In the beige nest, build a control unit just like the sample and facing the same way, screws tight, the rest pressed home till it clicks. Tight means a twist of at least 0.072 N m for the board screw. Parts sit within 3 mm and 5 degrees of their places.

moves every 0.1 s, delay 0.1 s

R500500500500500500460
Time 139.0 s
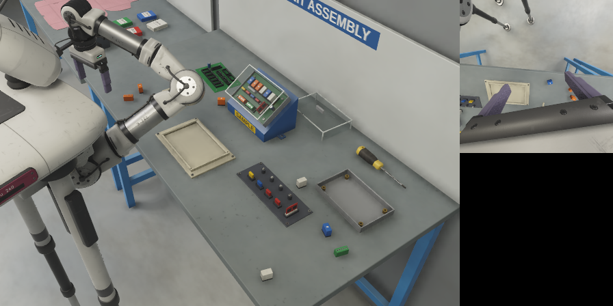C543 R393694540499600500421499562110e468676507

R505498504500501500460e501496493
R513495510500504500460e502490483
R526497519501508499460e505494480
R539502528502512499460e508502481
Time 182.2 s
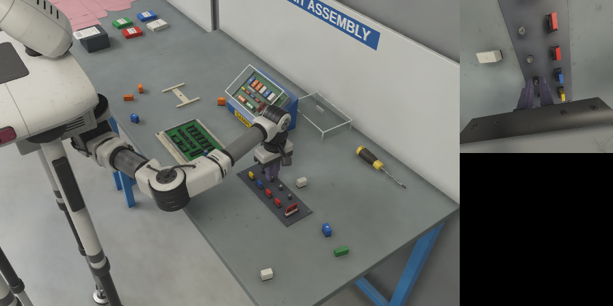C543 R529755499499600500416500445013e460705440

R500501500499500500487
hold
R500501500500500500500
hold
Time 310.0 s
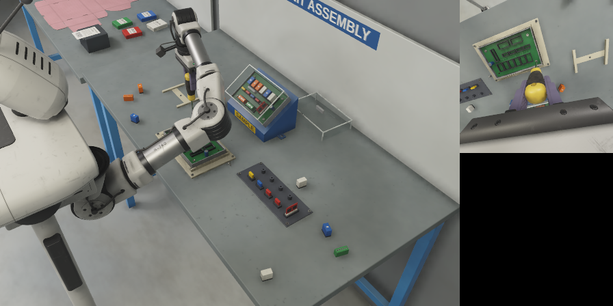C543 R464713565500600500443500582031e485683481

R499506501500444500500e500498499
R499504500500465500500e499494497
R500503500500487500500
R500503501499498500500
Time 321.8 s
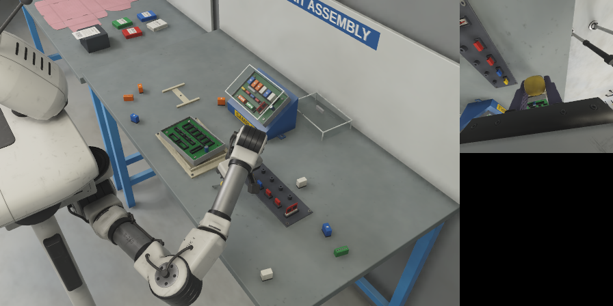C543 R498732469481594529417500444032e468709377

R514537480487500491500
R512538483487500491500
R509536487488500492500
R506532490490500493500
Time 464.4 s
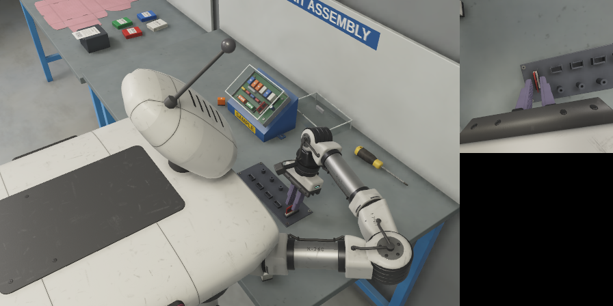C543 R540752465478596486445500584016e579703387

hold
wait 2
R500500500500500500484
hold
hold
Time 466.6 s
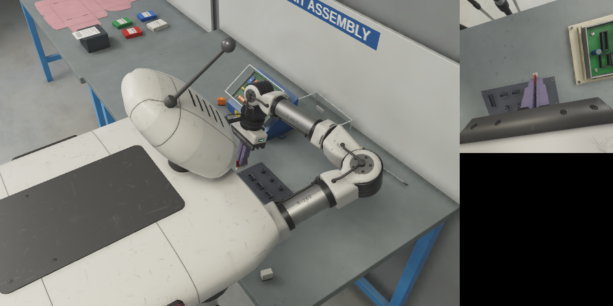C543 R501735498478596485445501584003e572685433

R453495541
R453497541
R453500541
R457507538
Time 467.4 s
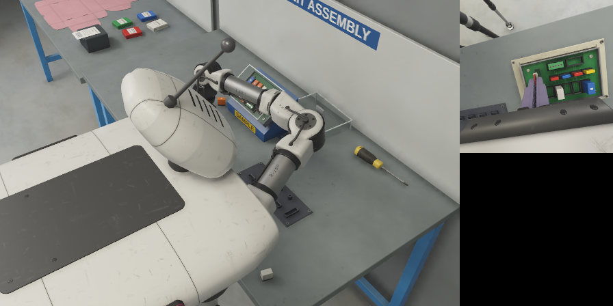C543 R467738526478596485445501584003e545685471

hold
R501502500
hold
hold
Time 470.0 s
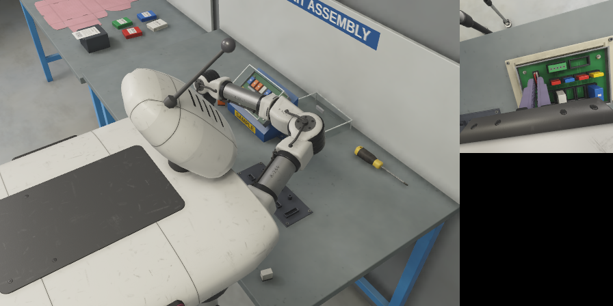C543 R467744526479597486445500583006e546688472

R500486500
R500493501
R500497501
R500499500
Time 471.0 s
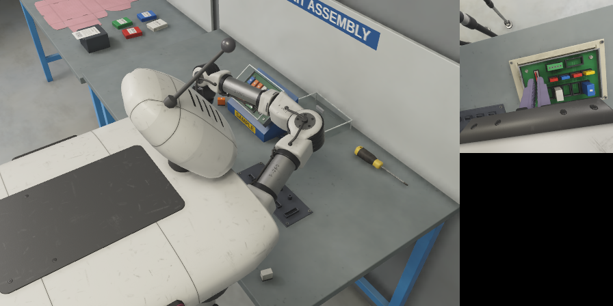C543 R467739526479597486445500583006e545686472

B496512500
B495516500
B493520500
B492523500
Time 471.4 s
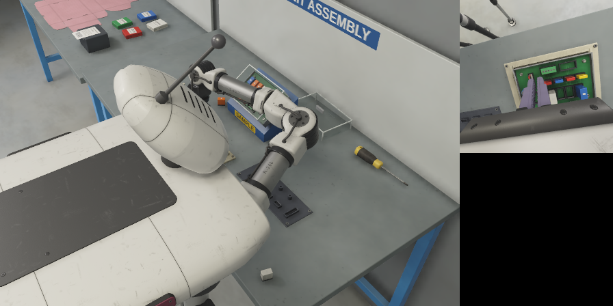C543 R463739529479597486445500583006e541686475

B491526501
B490529501
B489531500
B489534500
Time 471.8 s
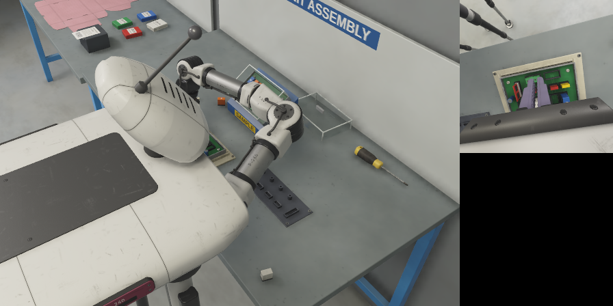C543 R453739536479597486444500583006e531686482

B488536500
B487538501
B486540501
B486542500
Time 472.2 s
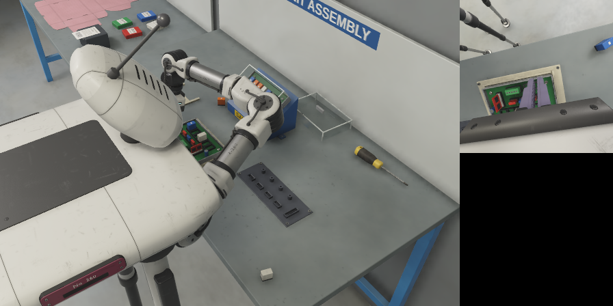C543 R440739546479597486444500583006e518686492

B485543500
B485544500
B485545501
B485545501
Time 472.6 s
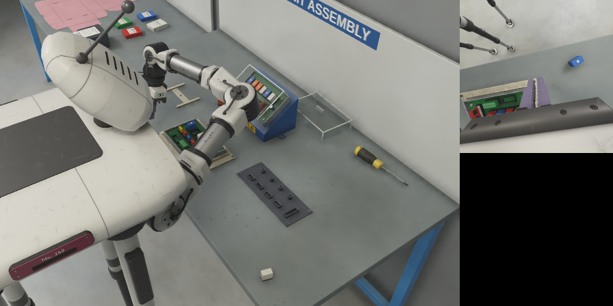C543 R424739558479597486444500583006e503686504

B484545501
B484545500
B485544500
B485543500
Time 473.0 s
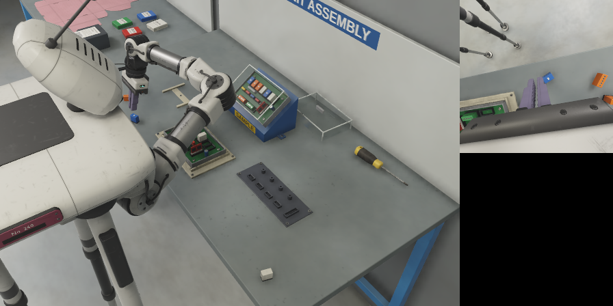C543 R408739571479597486444500583006e486686517

B486543501
B486541501
B487539500
B487537500
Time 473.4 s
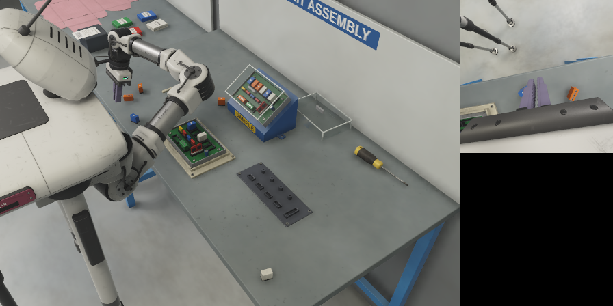C543 R392739583479597486444500583006e470686529

B488536500
B489533501
B490530500
B490527500
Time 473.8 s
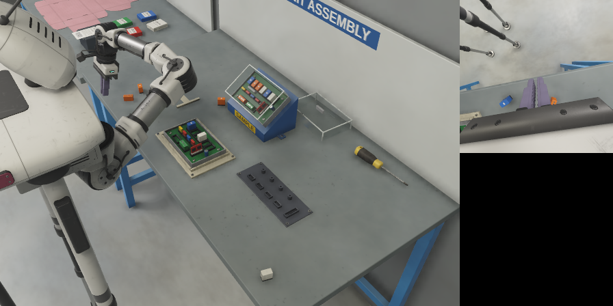C543 R379739593479597486444500583006e457686539

B491524500
B493521501
B494518500
B495514500
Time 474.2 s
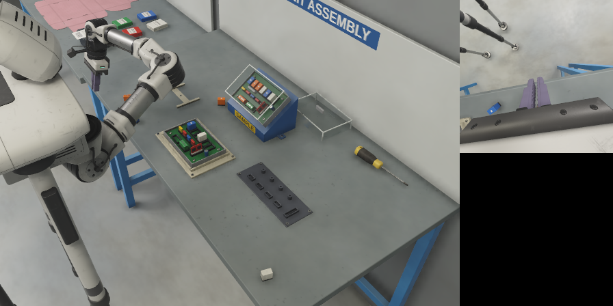C543 R369739599479597486444500583006e448686546

B496511500
B498507500
hold
hold
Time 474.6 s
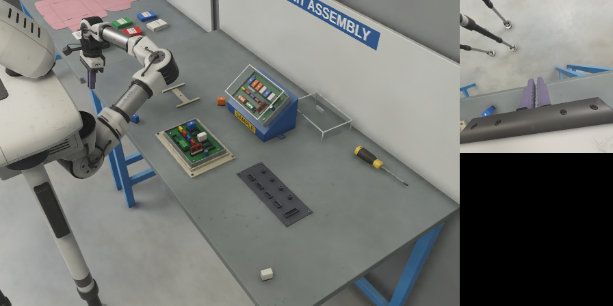C543 R365739603479597486444500583006e444686549

hold
hold
hold
R509496501501505499536
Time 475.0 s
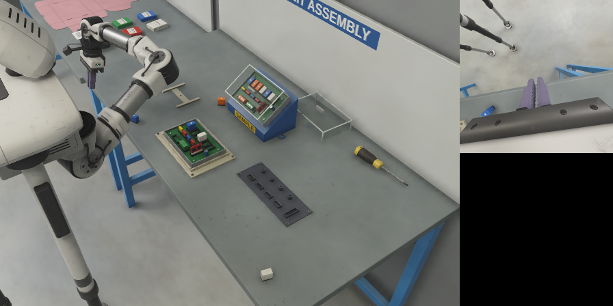C543 R366739603479597486444500583006e444686549

R521492501501511498500
R538492502502519496500e522498479
R552496503503527494500e528500473
R561500504502531493500e528498469
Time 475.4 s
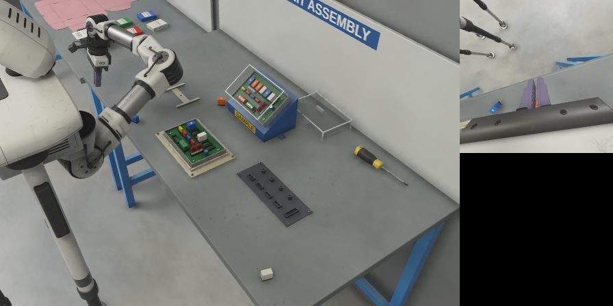C543 R374737603481598491458500591008e449684544

R563500503501532493500e525501471
R564500503500533492500e521499472
R565500503500533492500e516494474
R565500502499533492500e514501479
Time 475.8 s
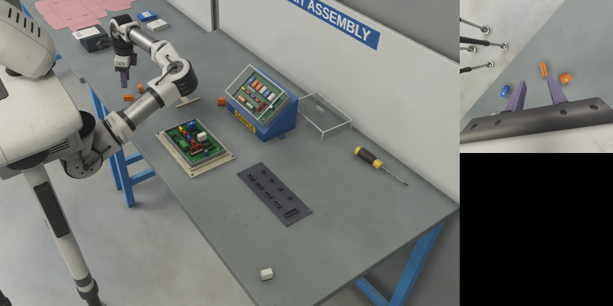C543 R401737605489599500504500600042e461684531

R564500501498533492500e511502483
R563500501496533493500
R563499500496532493500
R563499500495532493500
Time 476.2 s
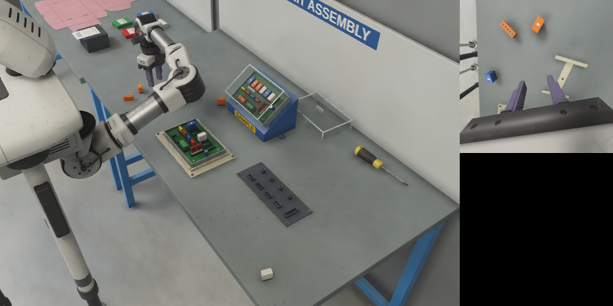C543 R429736606500600499552501585042e465683523

R563500500494533494500
R563500500494533495500
R562500500494532495500
R561503499493532496500
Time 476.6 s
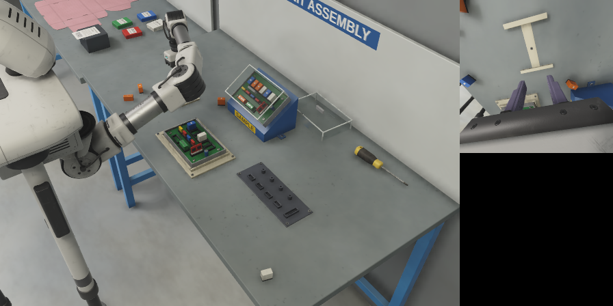C543 R457736606505599489586501551042e465682522

R558507498492532497500e491509520
R548514496493528498500e492512520
R535518495495522499500
R520517496497513499500
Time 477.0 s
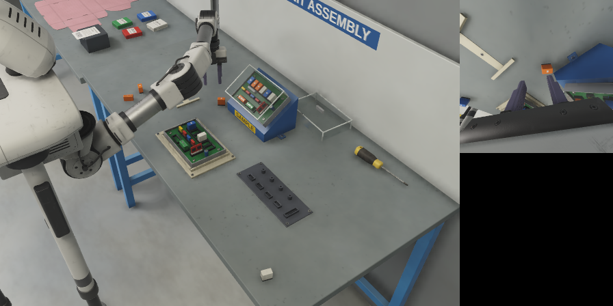C543 R481739605501597477600500506042e462686530

R508512498499505499500
R501506499
R500502499500500500500
hold
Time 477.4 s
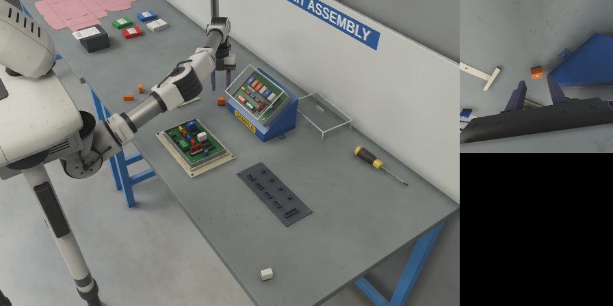C543 R486745604499597474600500494042e462690532

hold
hold
R500512498500499500500
R501523495
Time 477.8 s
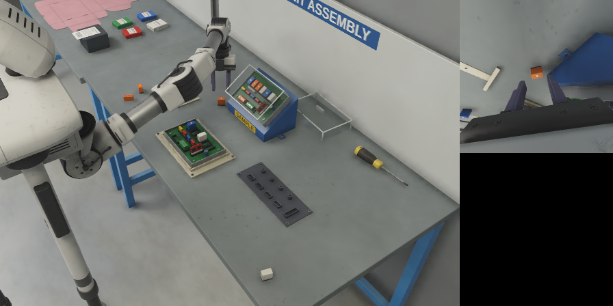C543 R486745604499597474600500494042e462690532

R501527493500499500500
R500523494
R499514496
hold
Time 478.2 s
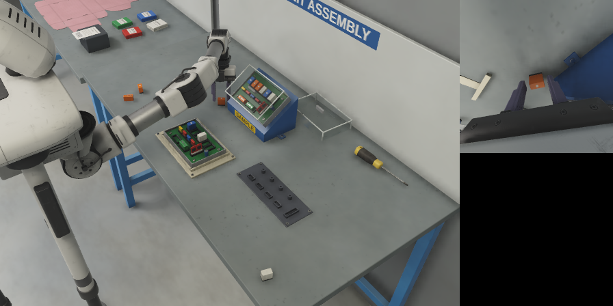C543 R487755601499597474600500495042e466693529

R500501500
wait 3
R500500500500500500460
R500500500500500500460
R500500500500500500460
hold
hold
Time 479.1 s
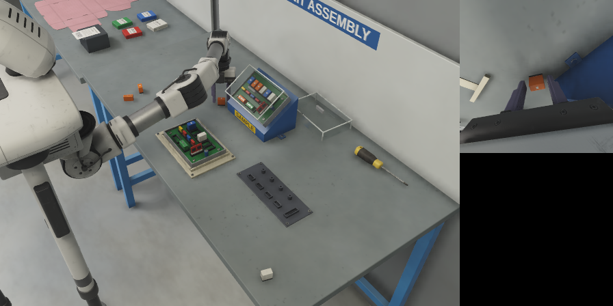C543 R487756601499597474600500495037e466694528

R500500500500500500470
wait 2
R500498500
R500496500
R500489500500499500500
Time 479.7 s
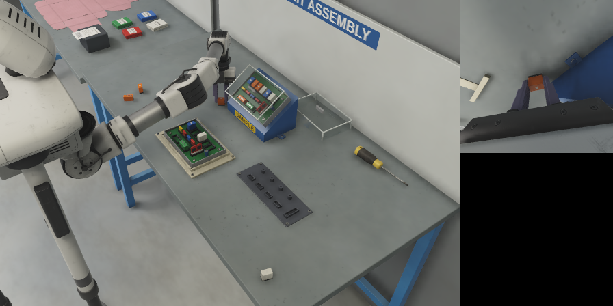C543 R487756601499597474600500495027e466694528

R500479499500497500500
R499465496500493500500
R497451492500489501500
R493445484500488501500
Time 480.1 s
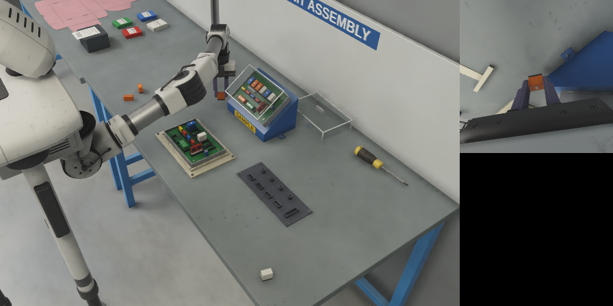C543 R487747600501597474600500501027e465689527

R489447473500487500500
R484459461500486500500
R478474451499486501500
R475489445499487501500e511485441
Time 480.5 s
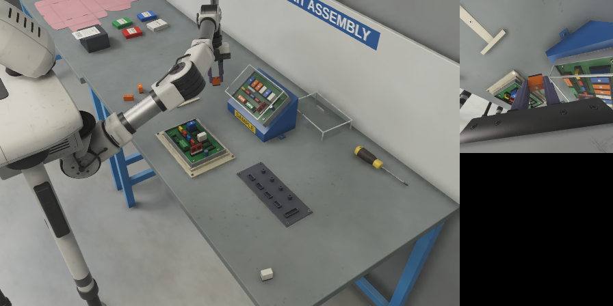C543 R482725589506597476598499521027e466675514

R474501443499487501500e512497440
R475512444500487501500e510503442
R475523447500486501500
R479531457499487501500
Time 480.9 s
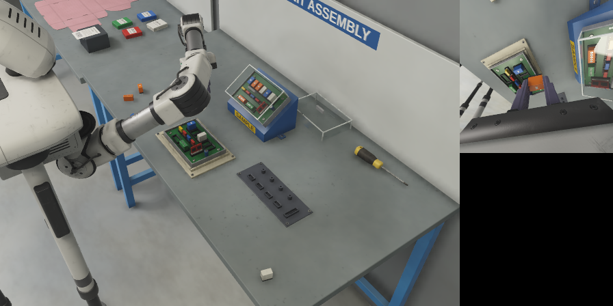C543 R472725565511597477592499540027e470671488

R486537472499490502500
R493533486500493502500
R497521494500496501500
R499510498
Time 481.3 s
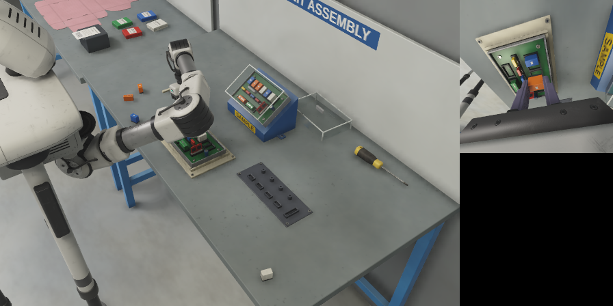C543 R465738552513597479584500554027e473676476

R500504500
hold
hold
hold
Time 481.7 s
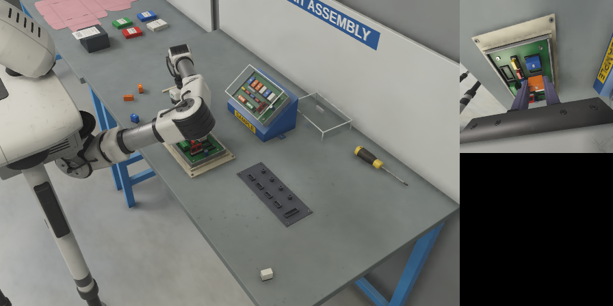C543 R465741552513597478584501555027e474677475

hold
R500510501500500499500
R500518502
R499516502
R499510501
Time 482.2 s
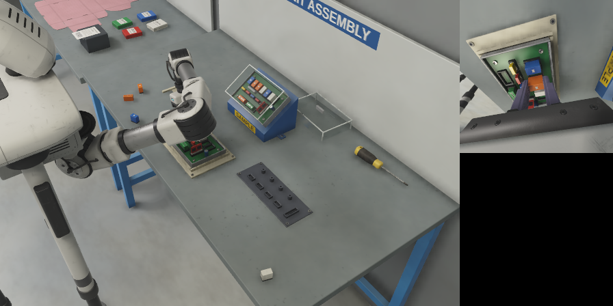C543 R465746552514597478584500555027e474679476

R500507500
R500507500
R500507500
R500507500
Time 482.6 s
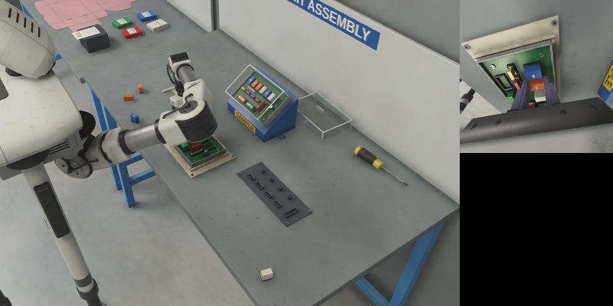C543 R465748552514597478584500555027e475680477

R500510500
R499509501
R499507501
hold
